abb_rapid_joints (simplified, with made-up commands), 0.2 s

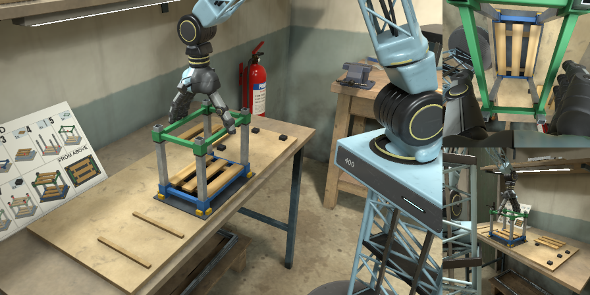R joints 16 21 -33 115 15 49 0, 461 -387 250, -2 1 -100, 53 -85 -2, 152, tips 0 -100 171, 30 98 174, 0 98 174, -30 98 174. Torso joints 563. Base. Camera 831 584 718, -36 -81 -47, -91 41 -2
MoveAbsJ [16.1,21.1,-33.2,115.3,14.7,48.7,0.5], v10, fine, tool0;
g_MoveTo 152.3;
Set_thumb [0.0,-100.3,171.2];
Set_index [30.3,98.3,173.7];
Set_middle [0.0,97.8,174.1];
Set_ring [-30.3,97.9,173.9];
Set_torso [563.4];
Set_base [0.0,0.0,0.0];

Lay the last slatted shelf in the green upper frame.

MoveAbsJ [15.6,20.0,-33.6,114.6,13.8,50.3,1.3], v80, fine, tool0;
g_MoveTo 151.8;
Set_thumb [0.0,-100.1,171.0];
Set_index [30.3,98.5,173.6];
Set_middle [0.0,97.9,174.1];
Set_ring [-30.3,98.0,173.6];
